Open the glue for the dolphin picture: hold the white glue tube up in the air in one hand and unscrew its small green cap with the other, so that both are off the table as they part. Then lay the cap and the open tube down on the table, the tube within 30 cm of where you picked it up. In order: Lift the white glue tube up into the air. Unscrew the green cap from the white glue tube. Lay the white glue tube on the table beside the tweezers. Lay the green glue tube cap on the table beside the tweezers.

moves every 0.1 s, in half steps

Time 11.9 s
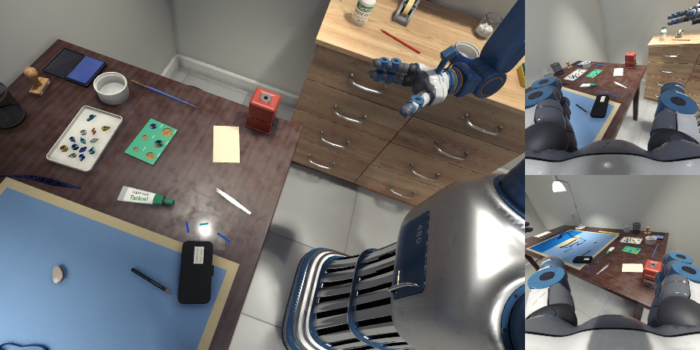C560 R588617375402508480482516597115t500428616i515570617m485570617e649536396 L521625238483507598598509516115t500572616i515429617m485429617e570554191

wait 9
R498498500 L498500502i500501500m500501500
R490496496506496496500t500505500i500494500m500494500 L480504515498494498500t500495500i500506500m500506500
R480492493512494490500t500511500i500488500m500488500 L461508531494486494500t500488500i500512500m500512500
R468488491516492485500t500511500i500489500m500489500 L443512548492480490500t500488500i500512500m500512500
R460484489519488483500t500510499i500490499m500490499 L430512558490476488500t500489499i500511499m500511499
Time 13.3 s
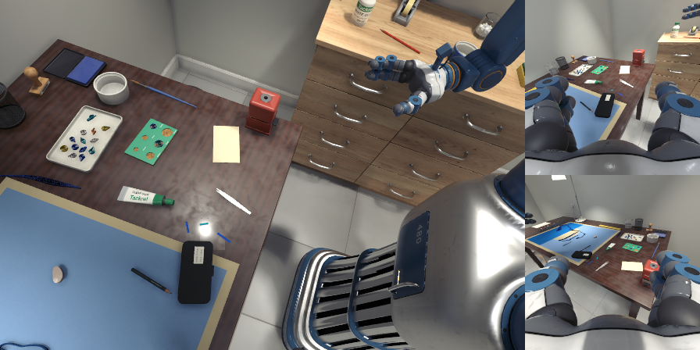C560 R584615374404516477478510597101t500437617i515561618m485561618e647530391 L514626244475511596597506525101t500563617i515440618m485440618e567554194

R454482487521484481500t500510499i500490499m500490499 L422514571490472486500t500490499i500511499m500511499
R452482486523482479500t500511500i500489500m500489500 L418514579488470486500t500489500i500511500m500511500
R450482486525482479500t500511500i500488500m500488500 L421512585485468484500t500488498i500512497m500512497
R447480484525480479500t500512500i500488500m500488500 L423510589485466484500t500488496i500512495m500512495
R445480484523478477500t500511500i500488500m500488500 L427508590485466484500t500488494i500513493m500513493
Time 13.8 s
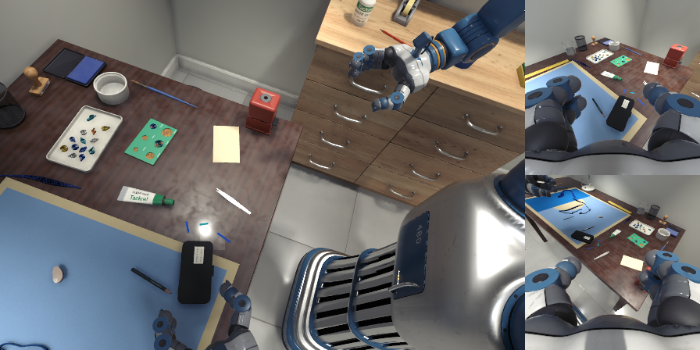C560 R570610370414540467462495592072t500451616i515546618m485546618e645518378 L492630266452527584586498550069t500547615i515456615m485456615e560552205

R443478484523476477500t500512500i500488500m500488500 L429508592485464484500t500487493i500512494m500512494
R443478484523474479500t500512500i500488500m500488500 L431506596485464482500t500497500i500502500m500502500e469490581
R441478484523474479500t500512500i500488500m500488500 L439504600483464483500t500492498i500506499m500506499
R439478484523472479500t500513500i500487500m500487500 L445504604483462483500t500497498i500503499m500503499
R439478484521470479500t500504499i500497499m500497499 L451502602483462483500t500498497
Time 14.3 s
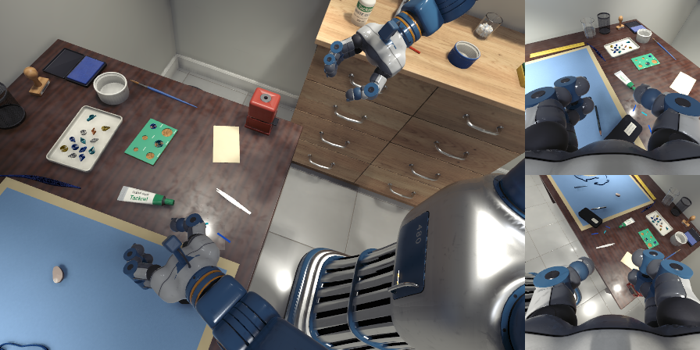C560 R555605366432562460441486580043t500466616i515532618m485532618e640514371 L476632290435544562567495574049t500537611i515465611m485465611e552550230

R448480486517474481500t500502500i500498500m500498500 L463500587485468484500t500499498
R458484487515478483500t500505500i500496500m500496500 L474498573488472486500t500499499e521476671
R464486487514478486500t500509497i500492498m500492498 L480498563490474488500e540486685
R460484487512476486500t500504500i500496500m500496500 L478490569488472490500e552506678
R448482486513470482500t500506498i500495498m500495498 L479490581486466486500
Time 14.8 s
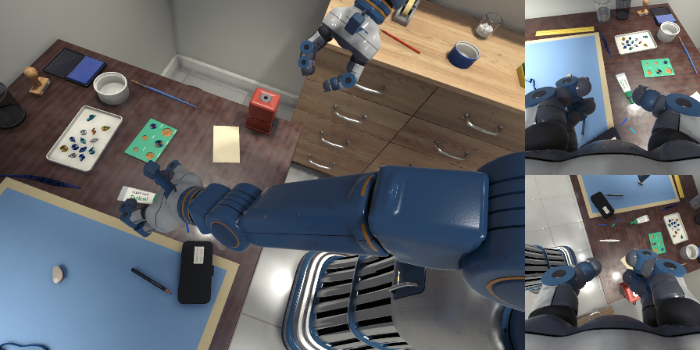C560 R540600362455578457420487559026t500476615i515524617m485524617e627515367 L467632313429561535542497591045t500534608i515467610m485467610e559547274

R441482482515468479500t500499501i500500501m500500501 L485490587486464486500
R447484482513470482500 L492492578486468488500
R460484487510476486500i500501501m500501501 L500492560488474490500e516552552
R472488491506484490500 L503494540492480492500e503540524
R484494493502490494500 L503496522494488496500e498526510
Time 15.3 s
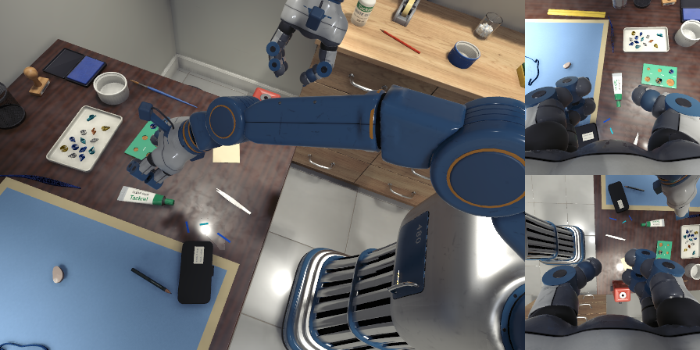C560 R528596359478588457407495537026t500475616i515524618m485524618e609523363 L465631331430571510518504598044t500534608i515467610m485467610e566559295

R492496496 L502498510498494498500e500512506
hold
hold
hold
hold
hold
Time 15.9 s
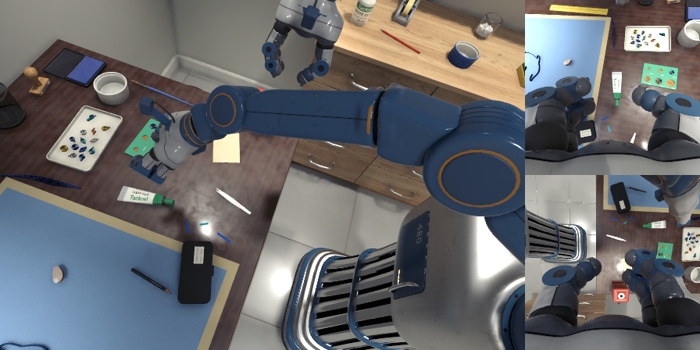C560 R526595359481588457406497535026t500475616i515524618m485524618e608524363 L466631333431572506514505599044t500534608i515467610m485467610e566561296

R502504498e500504498 L500502500e500504500
R502512498e500514498 L500512500e500514500
R500522500e500526500 L502524498e500524500
R500532502e500536500 L500534498e500534500
R502544500e500540500 L500542500e500542500
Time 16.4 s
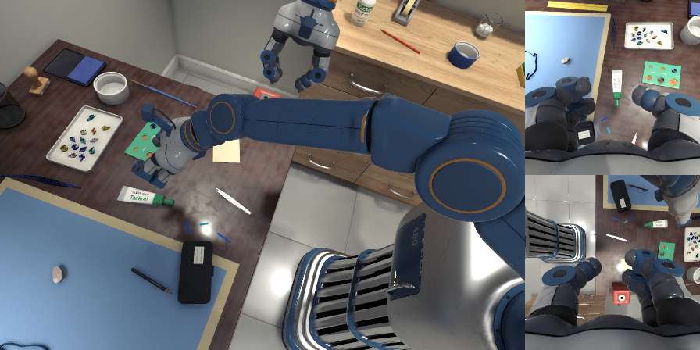C560 R526600359481588457406497535026t500475616i515524618m485524618e608529362 L466636333431572506514505599044t500534608i515467610m485467610e566566296

R502552498e498544502 L502550500e498548502
R500548500e498544502 L502548500e500546502
R500542500e500542500 L500542500e500542500
R502538500e500540498 L500538500e500540500
R502538500e500540500 L502540500e500540500
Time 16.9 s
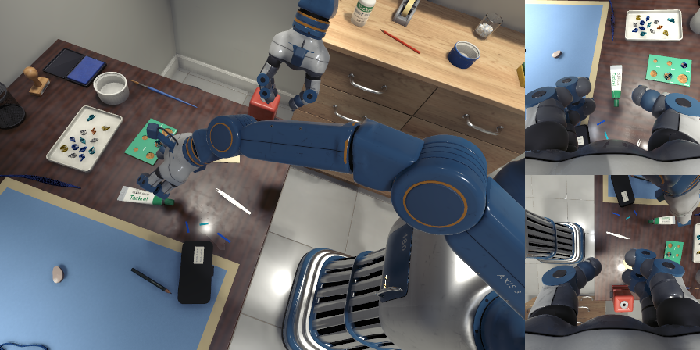C560 R526613359481588456406497535026t500475616i515524618m485524618e607541362 L466649333431572506514505599044t500534608i515467610m485467610e566578296

R500540500e500540500 L502542500e500540500
R500540500e500540500 L500538500e500540500
R500540498e500540500 L500538500e500540500
R502536498e500540500 L502536500e500538500
R502538500e500540500 L502538500e500540500
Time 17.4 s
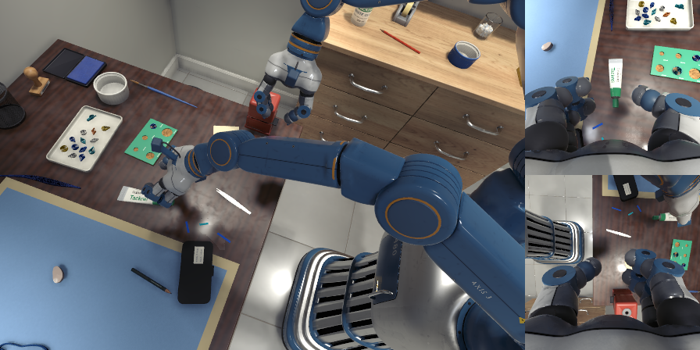C560 R526624359481588456406497535026t500475616i515524618m485524618e607552363 L466660333431572506514505599044t500534608i515467610m485467610e566589296

R500540500e500540500 L500540500e500540500
R500536500e500538500 L500536500e500538500
R502538500e500538500 L500538498e500538500
R502536500e500538500 L502536500e500538500
R500536500e500540500 L502536500e500538500
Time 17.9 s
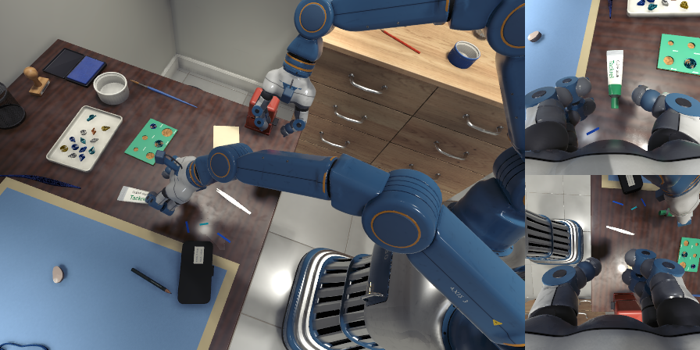C560 R526635359481588457406497535026t500475616i515524618m485524618e607563363 L466671333431572506514505599044t500534608i515467610m485467610e566600296

R500538500e500540500 L500538500e500540500
R502538500e500540500 L500538498e500540500
R502534500e502538498 L500534500e500536498
R500524500e502536498 L502524500e502530498
R500514500e502522500 L502514500e502518500
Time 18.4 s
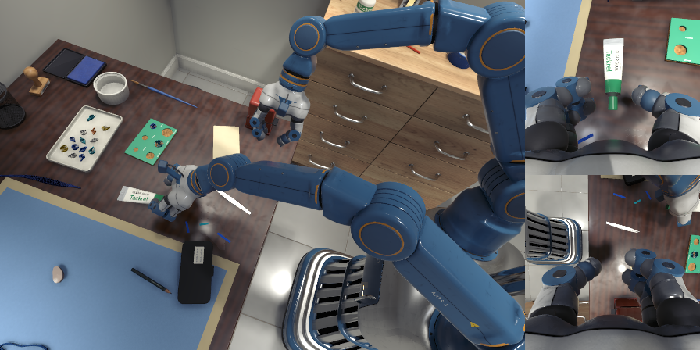C560 R526645359481588457406497535026t500475616i515524618m485524618e608573362 L466680333431572506514505599044t500534608i515467610m485467610e566610296

hold
L500498500
hold
hold
hold
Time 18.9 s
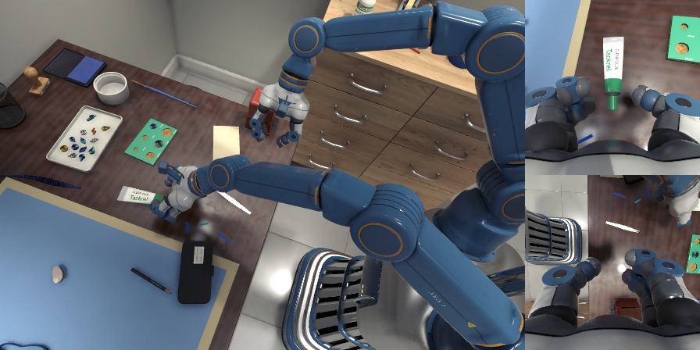C560 R526645359481588457406497535026t500475616i515524618m485524618e608574362 L466681333431572506514505599044t500534608i515467610m485467610e566611296

L492510500
L484520503e482532489
R500500498 L480526503e478542487
L480526501e478544485
L482524503e478548487
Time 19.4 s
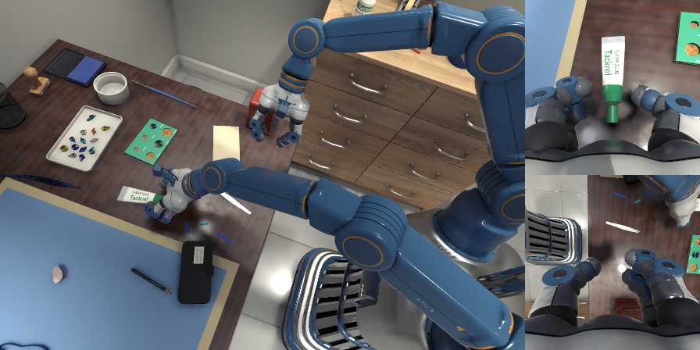C560 R526645359481588457406497535026t500475616i515524618m485524618e608574362 L462686334431572506514505599044t500534608i515467610m485467610e562619293

L482516503500500502500e484544491
L488512500e488534490
Re500500500 L492510500e492526492
hold
L498502500500500500500
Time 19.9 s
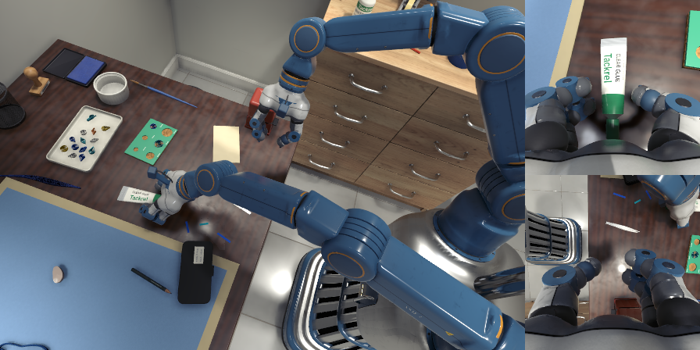C560 R526645359481588457406497535026t500475616i515524618m485524618e608574362 L458689334430571506514505599044t500534608i515467610m485468609e559627291

hold
hold
Lt500497500i500503499m499502500
Lt500492500i500509499m499508500
Lt500488500i500512500m499512500
Lt500489500i500512500m499512500
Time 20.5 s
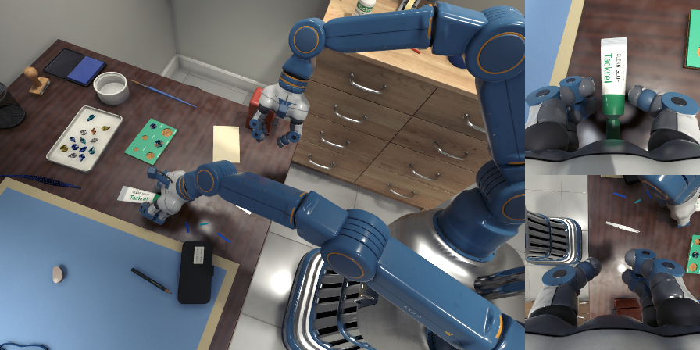C560 R526645359481588457406497535026t500475616i515524618m485524618e608574362 L458689334430572506514506599033t500528608i515473609m486472609e559628291

Lt500498499i500501499m498501499
Lt500496498i500503498m498503499
L504502500t500496497i500503498m498503498
L512500502t500496498i500503499
L522500501
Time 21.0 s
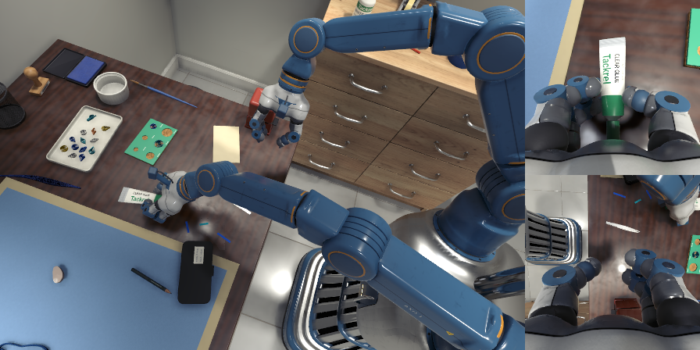C560 R526645359481588457406497535026t500475616i515524618m485524618e608574362 L459689334430572506514506599022t500522607i515479608m486477608e559626291

L536498501e514446512
L544498499i500501500e520440511
L548498500t500499500i500500501m499502500e526444515
L548498500t500500501i500499501m500501501e529454521
L542498501m500501500
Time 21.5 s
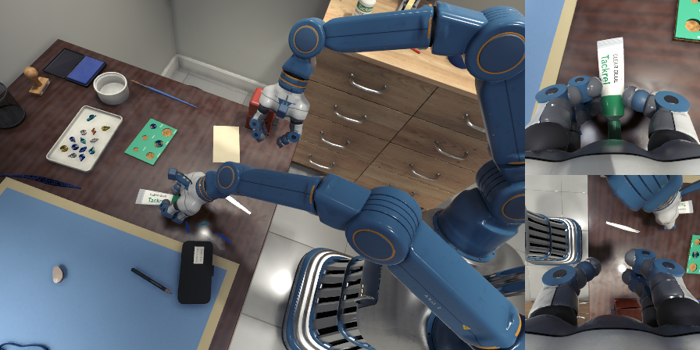C560 R526645359481588457406497535026t500475616i515524618m485524618e608574362 L471689334430571506514505599021t500522607i515480608m485477609e566611296

L536498499t500499500m500502500
L526500499
L518500499
L510500500
Li500501500
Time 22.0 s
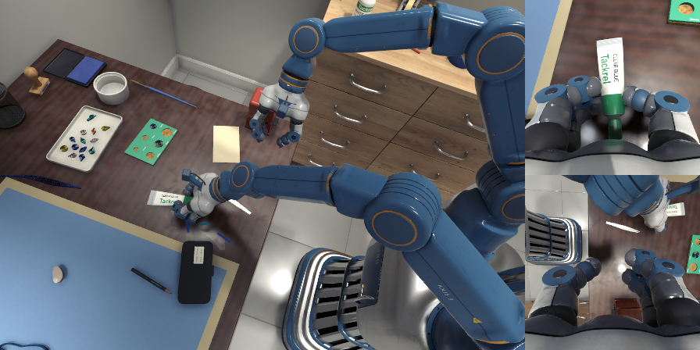C560 R526645359481588457406497535026t500475616i515524618m485524618e608574362 L477689334430572506514505599021t500523608i515479609m486478609e571606299

Lt500498499
hold
L500498500t500499499
L500496500500500498500t500499500m500501500
L500494500500498496500t500501500i500499500m500499500
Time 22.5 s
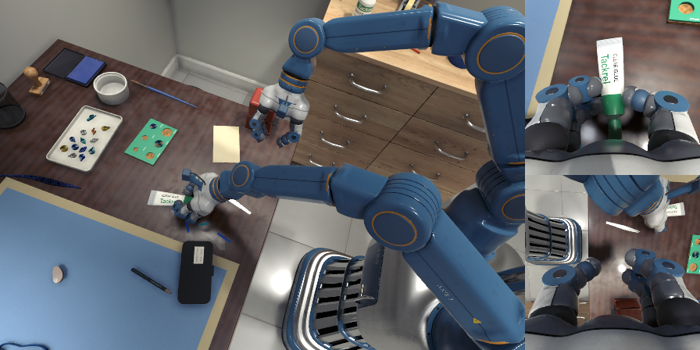C560 R526645359481588457406497535026t500475616i515524618m485524618e608574362 L477689334431572506514505599021t500522607i515480609m485478609e570606298

L500496500500498490500t500502500i500498500
L500498500499496484500t500503500i500497500m500497500
L500498500499494476500t500504500i500496500m500497500
L502500500499494470500t500507500i500493500m500494500
L502502500499494468500t500509500i500490501m500492500
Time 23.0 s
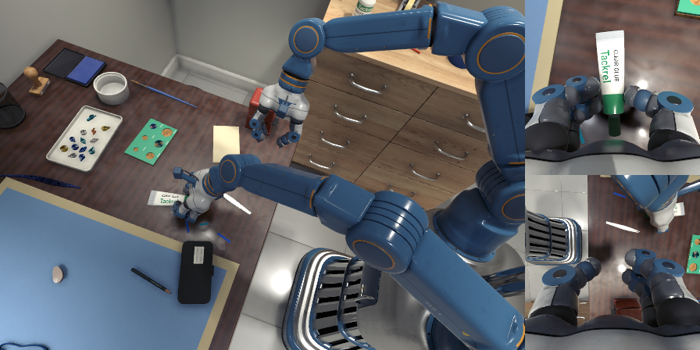C560 R526645359481588457406497535026t500475616i515524618m485524618e608574362 L477688334442582503511504599027t500525608i515477609m486475609e562609290

L500504500499496468500
L500504500499498472500m499495500e476566485
L500506498499500480500
L500508496500500490500i500498500
L502508500
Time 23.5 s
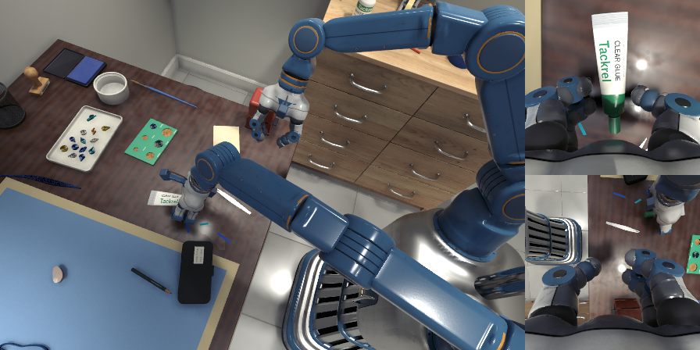C560 R526645358481588457406497535026t500475616i515524618m485524618e608574362 L477689334463593500509503600043t500533608i515468610m485468609e557623287

hold
hold
Lt500498500i500503500m500502500
Lt500495500i500505500m500505500
Li500505500
Lt500495500i500505500
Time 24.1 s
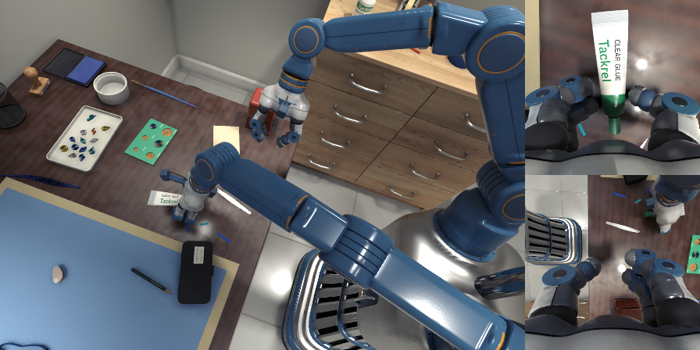C560 R526645359481588457406497535026t500475616i515524618m485524618e608574362 L477690334464593500509503600036t500530608i515471610m486471609e557624287

L500502500t500495500i500505500m499504501
Lt500495500i500505500m499504501
Lt500495500i500505500m499504501
Lt500495501i500505500m499504501
Lt500495500i500505499m499504500
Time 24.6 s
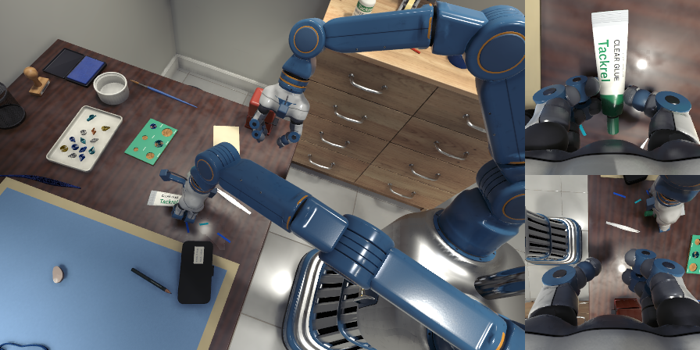C560 R526645359481588457406497535026t500475616i515524618m485524618e608574362 L477690334464593500509504600024t500523608i515477610m486476609e557624287

Lt500498500i500501500m499505500
Lt500498499i500502499m499501500
Lt500496497i500504498m499502499
Lt500493495i500506496m499504497
Lt500493495i500507496m499505497
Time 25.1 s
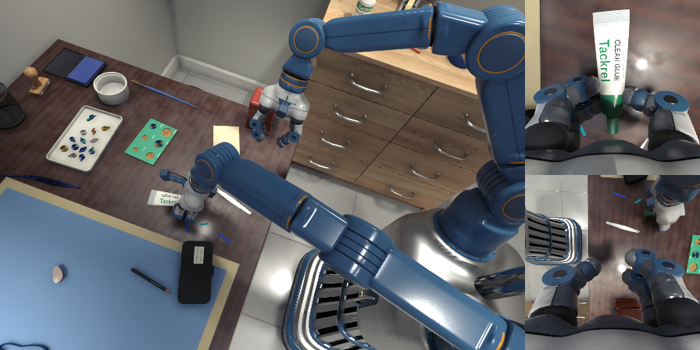C560 R526645359481588457406497535026t500475616i515524618m485524618e608574362 L477690334464593500509503600022t500522607i515477610m486477609e557624287

L502500502t500493496
L502492500
L502482500502500498500
L502468498506494496500t500496498i500506497m500503499
R500498498500502498500 L506458496510484494500e491482482
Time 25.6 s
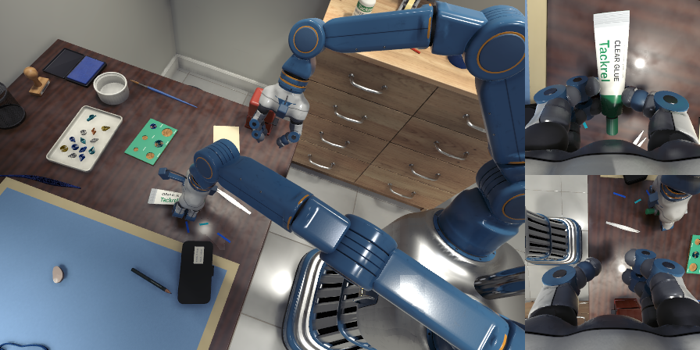C560 R526645359481588456406497535026t500475616i515524618m485524618e608574362 L478685334466594502506500600022t500522607i515477610m485477609e557621286

R496496492 L510450494518472487500e491478474
R489494480500502498500 L516450487523462481500e489472468
R481488471500504498500 L524450485529454477500m500504498e487458454
R475482465 L527454481533448473500e486454436
R471478461500502500500 L531460479535446471500t500495498i500507496m500505498e486454424
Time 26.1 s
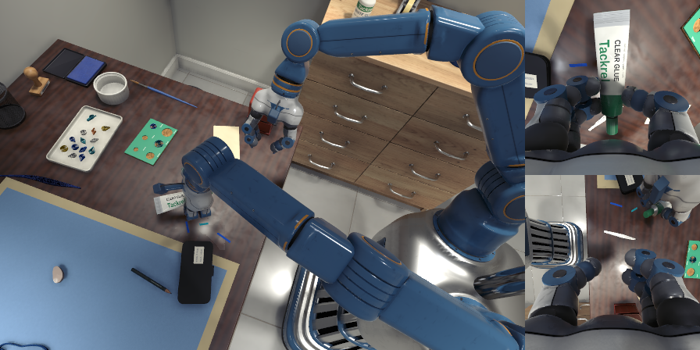C560 R522643353482588457407499537026t500475616i515524618m485524618e605575359 L482674330480597513469481593022t500522607i515477610m485477609e553612275

R471476459500502500500 L533466479537446471500t500495497m500505497e485456414
R471478459500504498500 L535470479535446473500t500494497i500508495e489462406
R471478457 L537470477535446473500m500505497e493468402
R471482457500502500500 L539470477537446471500e499472402
R473486457500504500500 L539472477535446471500e505476402
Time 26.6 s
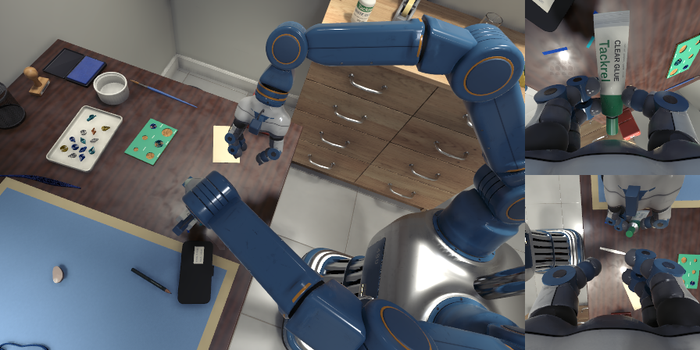C560 R514637342482589457408500539026t500475616i515524618m485524618e599577353 L492665324492592539422470555022t500522607i515477610m485477609e551601250

R477494459 L537472477533450475500e507482408
R481500463498502498500 L535472479529456477500e513484416
R485506468498502498500 L531474481523464479500e516488431
R489506476 L526476485519470483500t500495498m500504498e514490446
R493506482500502500500 L522480489514478490500t500496498i500507496e513490462
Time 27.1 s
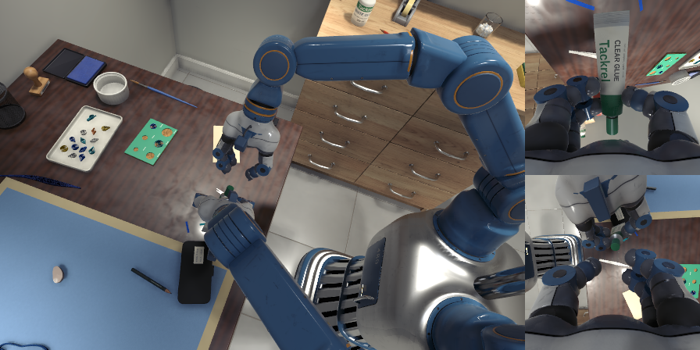C560 R508638332482589457409501541026t500475616i515524618m485524618e595580348 L501658318490581558403480511022t500522608i515477610m485477609e554597229

R496504486 L514484492510488494500e511490476
L508492496506494496500t500496498e506496488
hold
hold
hold
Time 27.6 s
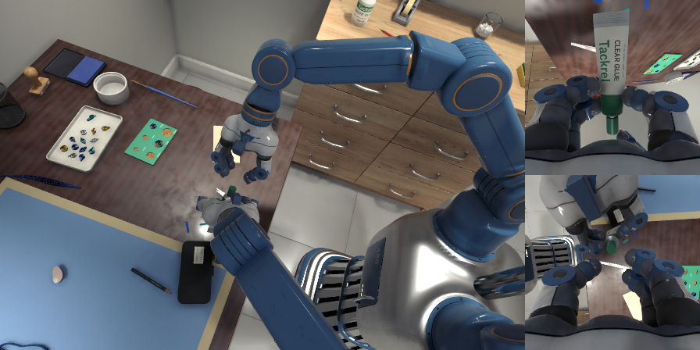C560 R508638331482589457409501542026t500475616i515524618m485524618e594580347 L502656318489579561402482506022t500522608i515478610m485477609e555595226

hold
R500510494500502502500
R500520488500502504500
R499524484500502504500
R499526484500502504500
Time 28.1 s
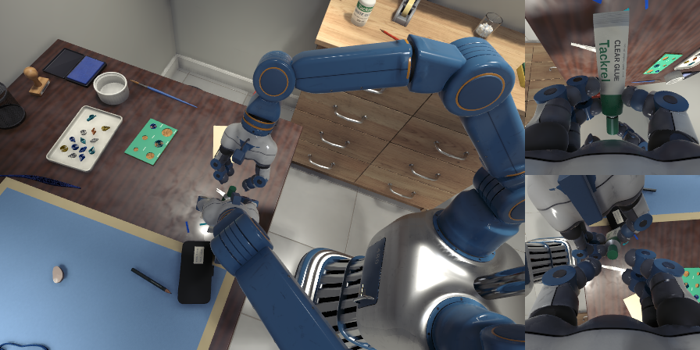C560 R507643328479588458410499543026t500475616i515524618m485524618e595579347 L502656318489579561402482506022t500522608i515478610m485477609e555595226

R498524488
R498518490
R498512494
R498506496
R500502498
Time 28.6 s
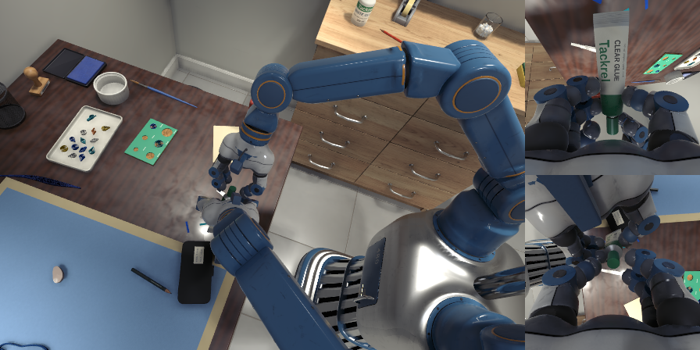C560 R507647326478588458410499544026t500475616i515524618m485524618e594580346 L502656318489579561402482506022t500522608i515478610m485477609e555595226

hold
hold
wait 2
R500502498t500505500i500495500m500495500
R500504498
Rt500505500i500494500m500494500
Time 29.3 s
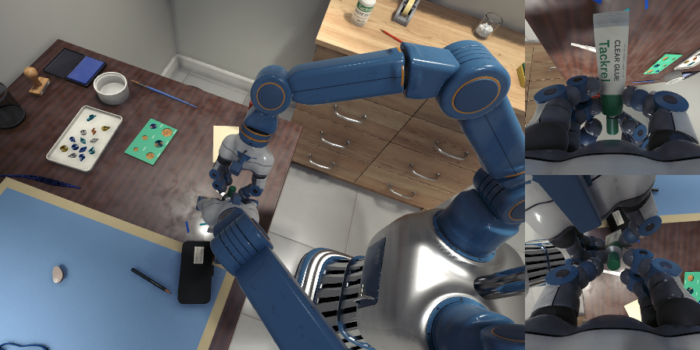C560 R506647326478588458410499544020t500478616i515521618m485521618e593580346 L502656318489579561402482506022t500522608i515478610m485477609e555595226

Rt500505500i500494500m500494500
Rt500505500i500494500m500494500
Rt500505500i500494500m500494500
Rt500505500i500492502m500492502
Rt500505500i500496501m500492501
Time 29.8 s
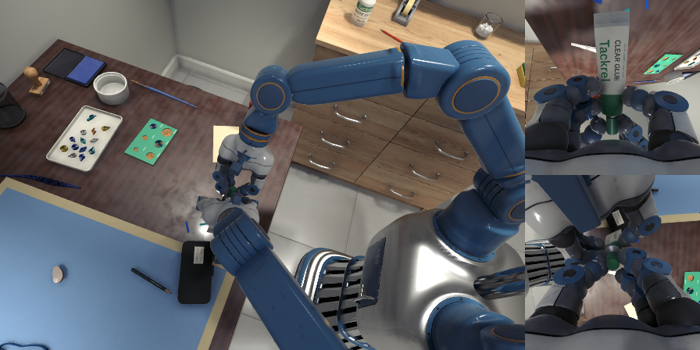C560 R506647326478588458410499544008t500484616i516515621m485514620e593580346 L502656318489579561402482506022t500522608i515478610m486477609e555595226

Rt500500499i500499498m500492500
Rt500502499i500498497
Rt500504498i499493498m500497498
Rt500506497i499491498m500497497
Rt500507497i499489497m500497498
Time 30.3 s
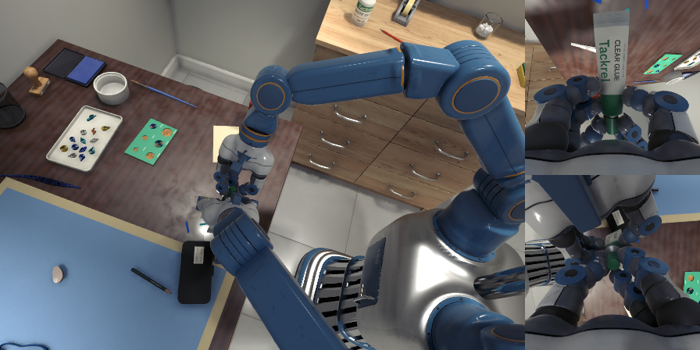C560 R506647326478588458410499544002t500486616i516515621m485506618e593580346 L502656318489579561402482506022t500522608i515478610m486477609e555595226

hold
Lt500498499i500504497m500502499
Rt500505497 Lt500501500i501500500m500501500
Li500499500m500499500
Lt500502500i500498500m500498500
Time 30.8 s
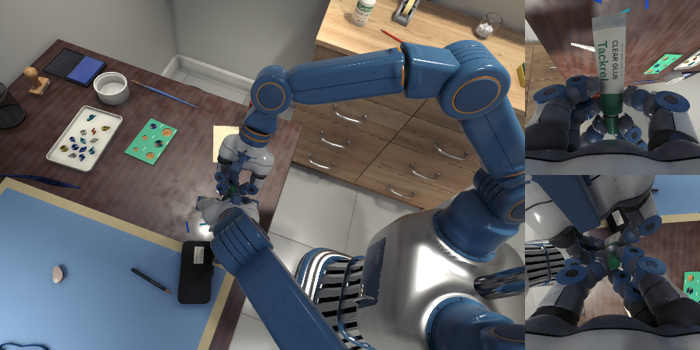C560 R506647326478588458410499544000t500487616i517514621m485505618e593580346 L503656318489579561402482506024t500523608i515477610m485476609e555595226

Ri497490495 Lt500502500i500497500m500497500
Rm500501500 Lt500503500i500497500
Ri495491496 Lm500498499
Ri495492496
Lm501499499
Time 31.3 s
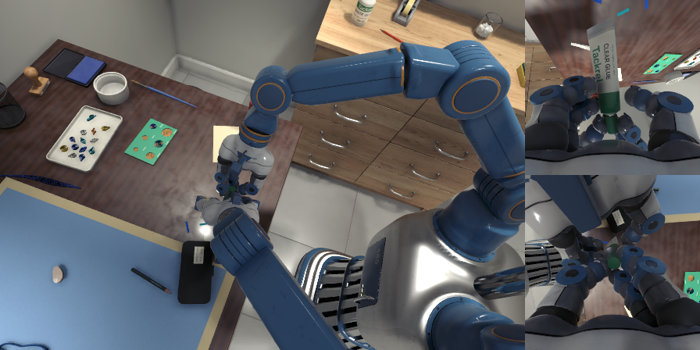C560 R506648326478588458410499544000t500487615i518514621m485505617e593580346 L502656318489579561402482506030t500526608i515474610m485473609e555595226

hold
R502498498498512496500
R504498498494530486500 L500502498504502500500
R506498498487552474500t501503499i495491496 L500508494510502500500
R506500496483570467500 L498514490516504499500e491542462
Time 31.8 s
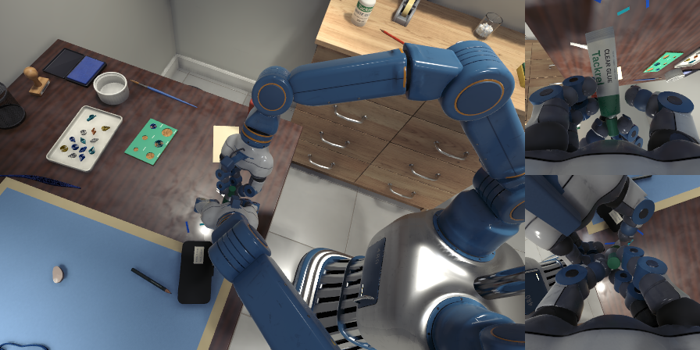C560 R507648326478588458427514567000t500487615i517514621m485506617e594579345 L502657317490576565402482506031t500526608i515474610m486472609e555597224

R506498494481578463500 L498516486520506499500e489558454
R504496494481580461500 L498518486520506499500m499501501e493560456
R504498494481582461500 L498518488520504499500e495562460
R504496494481582461500t501504497i494491495 L498516488522504501500e495572460
R502496492481578463500 L498516486522506501500e499576460
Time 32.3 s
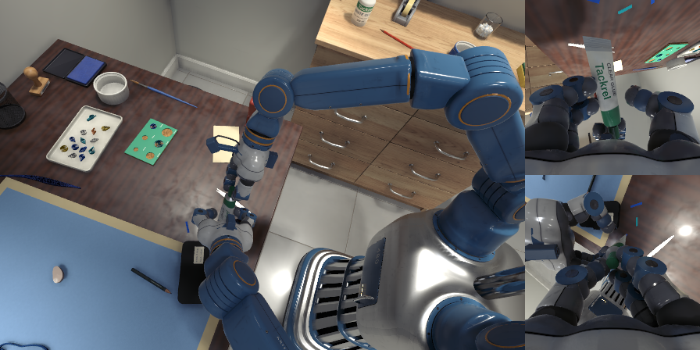C560 R508647324478588458503543590001t500486616i517513621m485506618e594578339 L501662313494562578402481508031t500526608i515474610m485472610e552614212

R500496492483570467500 L498518486520506499500
R500496496485558472500 L498516490518504499500i500499500m500501499
R502496498489540482500 L498512492514502500500
R502496498494522490500 L500506496508502500500m501502499
Lt500501500
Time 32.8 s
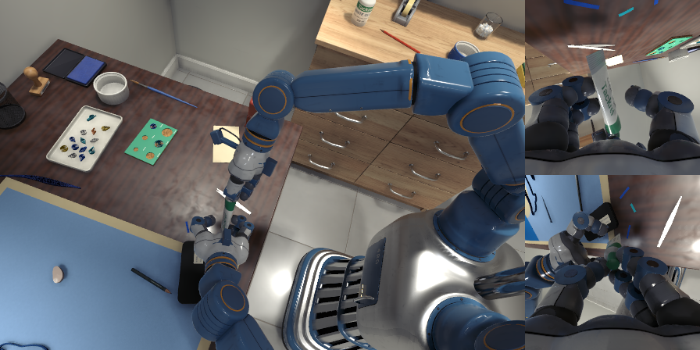C560 R508646323478588458545547576001t500486615i517513621m485506618e594577335 L501666311497552586402481509030t500526608i515473610m485473609e553628207

R500500502 L500498500m500501500
Li500500499
Lt500501500
hold
Rt501504498i494491496 Lt500497500i500503500m499502501
Lt500495500i500505500m500504501
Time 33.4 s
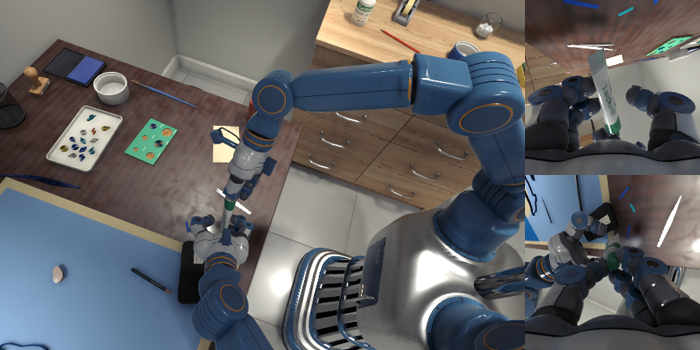C560 R508646323478588458545547576001t500486615i517514621m485506618e593577335 L501666311497552586402481509031t500527608i515473609m485474609e553628207

Lt500495500m500504500
Lt500495500i500505500m500505500
Lt500495500i500505500m500506500
Lt500495500i500505500
Lt500495500i500505500m500506500
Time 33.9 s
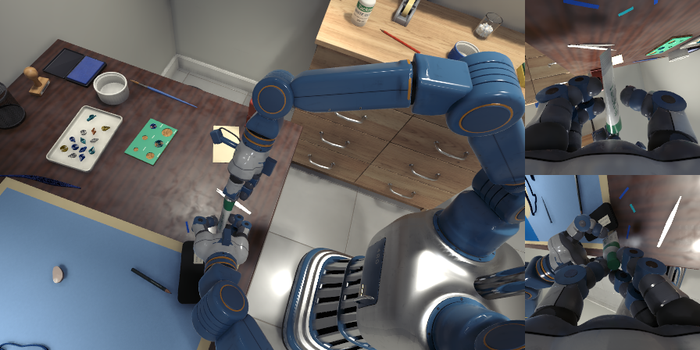C560 R508646323478588458545547576001t500486615i516514621m485506618e593577335 L501666311497552586402481509017t500520608i515480610m485480610e553628207

Lt500495500i500505500m500506500
Lt500495500i500506500m500506500
Lt500499500i500506501m500501499
Lt500500499i500507502
Li500506501
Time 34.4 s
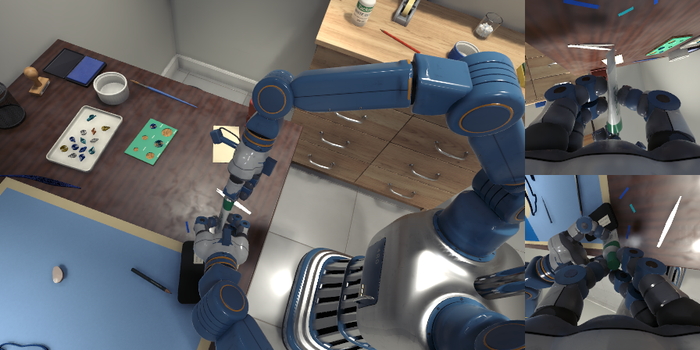C560 R508646323478588458545547576001t500486615i516514621m485506618e593577335 L501666311497552586402481509009t500517609i515486611m485483611e553628207

Lt500496498i500502497m500505498
Lt500493496i500503494m500507497
Lt500491495i500504494m500508497
hold
hold
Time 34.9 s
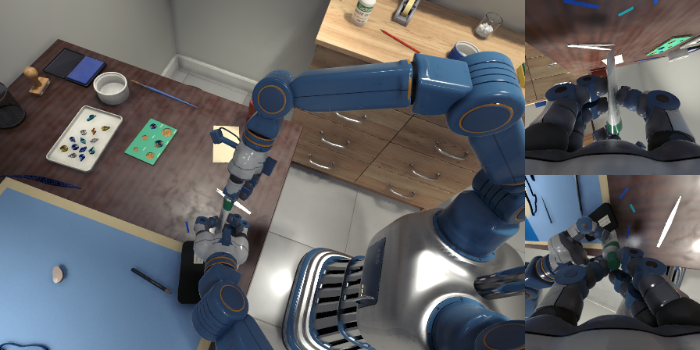C560 R508646323478588458545547576001t500486615i516514621m485506618e593577335 L501666311497552586402481509007t500515608i515487610m485484610e553628207

R502500500502492502500t501506497i495488494m500498499 L500502502504500500500
R502500500504484508500t501507496i495487493m500497498 L500502504508502500500
R502500500506472514500t501507497 L500504506508502500500
R502500502509460520500t501506497 L500504506508502500500
R502500504513446526500 L500502506510502500500
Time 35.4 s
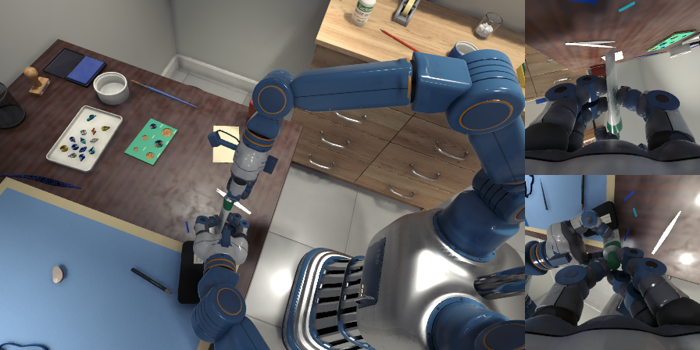C560 R508647324478588458524547585000t500486616i515514621m485503616e594577337 L501666312499546589402480509007t500515608i515487610m485484610e553633207

R502500504517432531500 L500502506508502500500e500532502
R500500506519420539500
R500500506521412543500
R500502506521408543500t501507496i499485492
R496500504521408543500
